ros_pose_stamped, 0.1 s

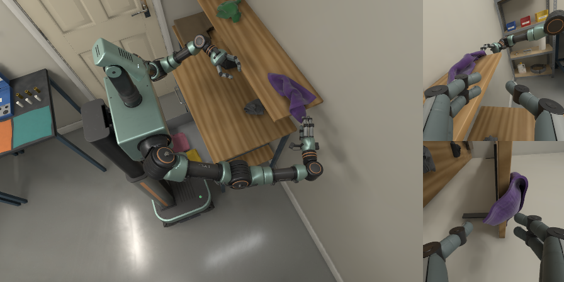R 726 -202 1143, 37 93 -3, 1 3 100, 62, tips 0 -40 145, 12 39 147, -12 39 146. L 523 150 1220, 37 -91 -17, -88 -29 -37, 36, tips 0 27 146, 12 -26 147, -12 -26 147. Base. Camera 183 -608 2148, 10 43 -90, 94 -35 -6
right_pose: {position: {x: 0.7264, y: -0.2021, z: 1.1425}, orientation: {x: 0.135, y: 0.706, z: 0.682, w: 0.134}}
right_gripper: {position: 0.0618}
right_thumb: {thumb_x: 0.0000, thumb_y: -0.0401, thumb_z: 0.1454}
right_index: {index_x: 0.0115, index_y: 0.0388, index_z: 0.1467}
right_middle: {middle_x: -0.0115, middle_y: 0.0387, middle_z: 0.1465}
left_pose: {position: {x: 0.5233, y: 0.1500, z: 1.2195}, orientation: {x: 0.543, y: -0.541, z: 0.592, w: 0.251}}
left_gripper: {position: 0.0364}
left_thumb: {thumb_x: 0.0000, thumb_y: 0.0272, thumb_z: 0.1455}
left_index: {index_x: 0.0115, index_y: -0.0263, index_z: 0.1467}
left_middle: {middle_x: -0.0115, middle_y: -0.0264, middle_z: 0.1468}
base: {forward: 0.0000, left: 0.0000, turn_left: 0.000}

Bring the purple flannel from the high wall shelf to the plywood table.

right_pose: {position: {x: 0.7263, y: -0.1882, z: 1.1431}, orientation: {x: 0.135, y: 0.707, z: 0.681, w: 0.134}}
right_gripper: {position: 0.0620}
right_thumb: {thumb_x: 0.0000, thumb_y: -0.0404, thumb_z: 0.1455}
right_index: {index_x: 0.0115, index_y: 0.0392, index_z: 0.1467}
right_middle: {middle_x: -0.0115, middle_y: 0.0391, middle_z: 0.1465}
left_pose: {position: {x: 0.5228, y: 0.1501, z: 1.2196}, orientation: {x: 0.543, y: -0.541, z: 0.591, w: 0.251}}
left_gripper: {position: 0.0368}
left_thumb: {thumb_x: 0.0000, thumb_y: 0.0278, thumb_z: 0.1453}
left_index: {index_x: 0.0115, index_y: -0.0265, index_z: 0.1467}
left_middle: {middle_x: -0.0115, middle_y: -0.0266, middle_z: 0.1469}
base: {forward: -0.0001, left: 0.0000, turn_left: 0.000}
